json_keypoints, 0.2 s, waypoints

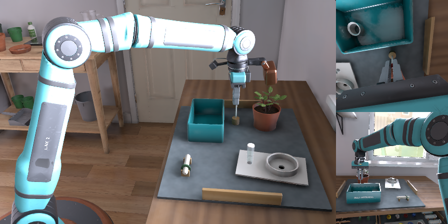R 630 509 110, 0 0 -100, -26 97 0, 7. Camera 779 -525 633, -33 81 -48, 94 35 -6
{"arm": {"points": [629.9, 509.2, 230.2, 633.9, 496.0, 110.2, 626.8, 522.4, 110.2]}}

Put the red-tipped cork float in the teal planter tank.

{"arm": {"points": [630.2, 508.9, 253.5, 634.3, 495.4, 133.5, 627.1, 522.4, 133.5]}}
